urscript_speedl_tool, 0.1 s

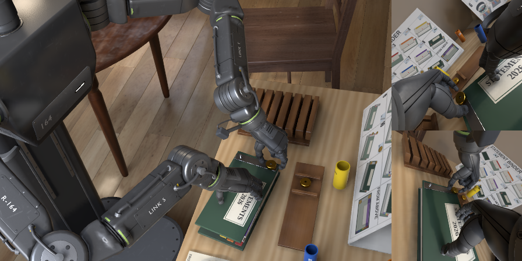R -8 864 602, 1 100 0, 95 -1 30, 65, tips 13 -1 104, 17 77 105, 3 77 104, -11 78 102, -23 79 90. L 79 858 683, 0 100 0, -87 0 50, 22, tips 13 -15 105, 12 -63 105, 6 -36 62, -8 -34 56, -18 -33 50. Base. Camera 915, -9 72 68, 99 12 0

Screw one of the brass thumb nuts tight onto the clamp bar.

speedl(in_tool([0.000, 0.000, 0.000, 0.00, 0.00, 0.00]), a=5) # right
rq_move(53) # right
set_thumb([0.000, 0.000, 0.000]) # right
set_index([0.000, 0.000, 0.000]) # right
set_middle([0.000, 0.000, 0.000]) # right
set_ring([0.000, 0.000, 0.000]) # right
set_little([0.000, 0.000, 0.000]) # right
speedl(in_tool([0.000, 0.000, 0.000, 0.00, 0.00, 0.00]), a=5) # left
rq_move(186) # left
set_thumb([0.000, 0.000, 0.000]) # left
set_index([0.000, 0.000, 0.000]) # left
set_middle([0.000, 0.000, 0.000]) # left
set_ring([0.000, 0.000, 0.000]) # left
set_little([0.000, 0.000, 0.000]) # left
set_base([0.000, 0.000, 0.00])
